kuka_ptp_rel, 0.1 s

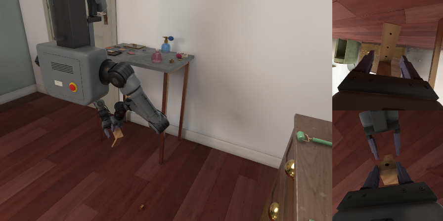R joints 16 35 -61 121 -63 -58 -107, 265 -42 361, 17 31 -94, 87 -50 0, 47. L joints 51 25 -110 71 -28 39 15, 290 0 281, -45 -77 -45, 86 -50 0, 72. Torso joints 17. Base. Camera -881 -873 1245, 82 34 -46, 41 -91 6

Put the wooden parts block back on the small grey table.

R: PTP_REL {A1 -0.06, A2 0.17, A3 0.02, A4 0.12, A5 0.04, A6 0.04, A7 -0.02}
R: GRIP(37.1)
L: PTP_REL {A1 -0.06, A2 -0.09, A3 0.03, A4 0.00, A5 0.04, A6 -0.07, A7 0.04}
